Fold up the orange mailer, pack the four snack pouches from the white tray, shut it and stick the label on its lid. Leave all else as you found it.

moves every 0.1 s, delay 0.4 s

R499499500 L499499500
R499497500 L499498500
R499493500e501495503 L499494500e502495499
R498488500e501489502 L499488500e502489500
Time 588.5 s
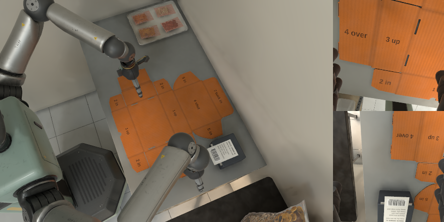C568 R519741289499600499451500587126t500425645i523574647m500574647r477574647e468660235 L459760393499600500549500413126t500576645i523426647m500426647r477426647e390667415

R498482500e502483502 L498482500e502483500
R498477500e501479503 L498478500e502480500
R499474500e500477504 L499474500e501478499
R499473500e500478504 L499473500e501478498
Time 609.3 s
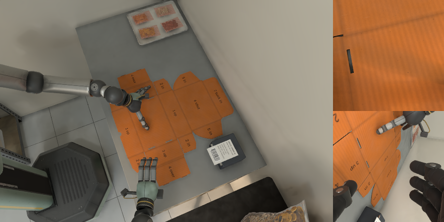C568 R482753296508544590487411544069t500449645i523535647m500535647r477535647e413710190 L476789372555583509508506400126t500603624i523398629m500398629r477397628e355743384

Rt500511498i500493499m500493499r500493499 Lt500497502
Rt500502500i500499500m500499500r500499500 L498510500
L498513500
Rt500501500i500503500m500503500r500503500 L494516499
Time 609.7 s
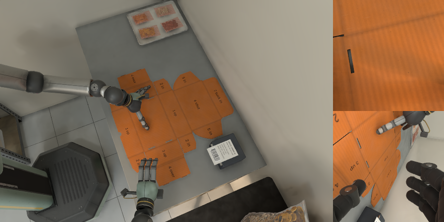C568 R482753296508544590487411544053t500461645i523532647m500532647r477532647e413710190 L476789372555583509508506400126t500603624i523398629m500398629r477398628e356743384

L483516496
Rt500502500 L471516493t500497502
L463516491r500506504e471506511
R498498501 L462516491501501501500
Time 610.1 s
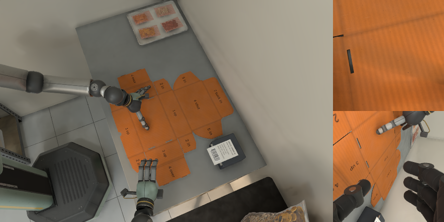C568 R482753296508544590487411544046t500466645i523529647m500529647r477529647e413710190 L476789372555583509508505400126t500603624i523398629m500398629r477397628e355743384

L462516492501502501500
L462516492502503501500
L462516492501503501500
L462517491501503502500t500497502r500506504
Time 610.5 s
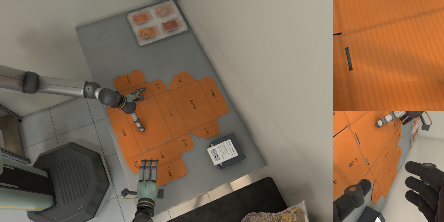C568 R482753296508544590487411544046t500467645i523531646m500531646r477531646e413710190 L469789370556582509508505400126t500603625i523398629m500398629r477396627e348745385

L462517491501503502500e473497516
L462517491501504501500
L463517492501505501500
L467517493501504501500t500498503
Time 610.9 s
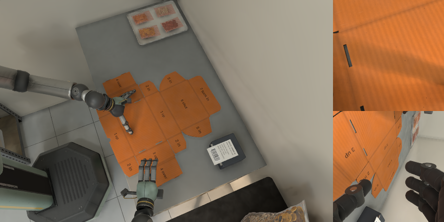C568 R482753296508544590487411544046t500467645i523531646m500531646r477531646e413710190 L456789366557582508506505400126t500602625i523398629m500398629r477397628e337747388

L477517495
hold
L492516499501501502500
Lt500496503r500506504
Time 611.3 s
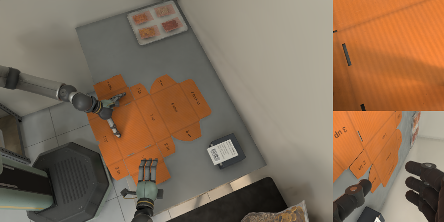C568 R482753296508544590487411544046t500467645i523531646m500531646r477531646e413710190 L443789363557582505501505400126t500602625i523398629m500398629r477397628e326746391

hold
L492516499501502500500t500495503
L490517499501505500500
L489518500501508501500
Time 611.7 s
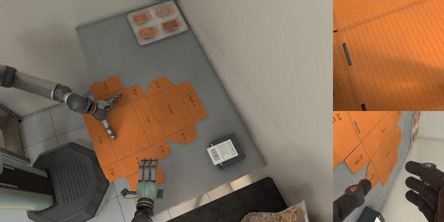C568 R482753296508544590487411544046t500467645i523531646m500531646r477531646e413710191 L439789362556583505500506400126t500604624i523398629m500398629r477398629e323746393

L488518500501510501500
L488518500501511501500
L489518500501512501500
L491518500501511501500t500496504r500507505
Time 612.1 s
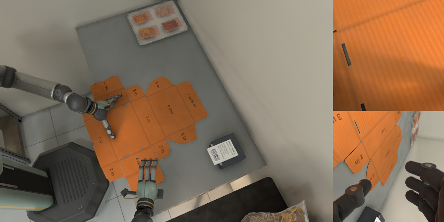C568 R482753296508544590487411544046t500467645i523531646m500531646r477531646e413710190 L439789361557582503498506400126t500603624i523398629m500398629r477397628e322746392

hold
L494518501501506501500
hold
hold
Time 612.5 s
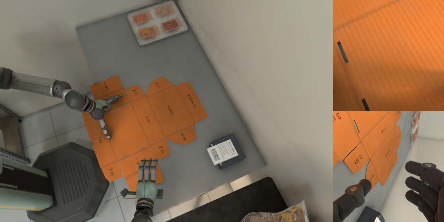C568 R482753296508544590487411544046t500467645i523531646m500531646r477531646e413710191 L437789361557582498488506401126t500602625i523398629m500398629r477397628e320746391

L492519500501509500500
L490519500501513500500t500495504r500508506
L489520501501515501500
L489520501501514501500
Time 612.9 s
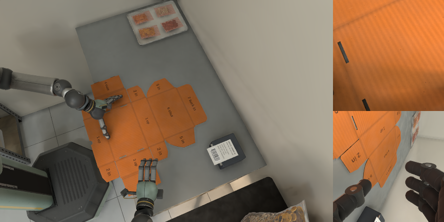C568 R482753296508544590487411544046t500467645i523531646m500531646r477531646e413710191 L436789361556583496485506401126t500603625i523398629m500398629r477397628e320746391

hold
hold
Lr500509506
hold
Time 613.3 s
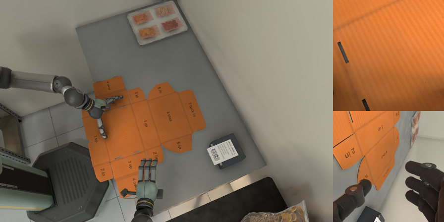C568 R482753296508544590487411544046t500467645i523531646m500531646r477531646e413710191 L435789360556582491476506403126t500603624i523398629m500398629r477397628e319746392

L492517501e495496510
L487502499502506499500r500509506e490495511
L481486497503504497500r500509506e483495509
L482481495504500495500e479492512
L486483495504497493500t500499501r500498499e481488518
L487488494504496493500t500503498r500494496
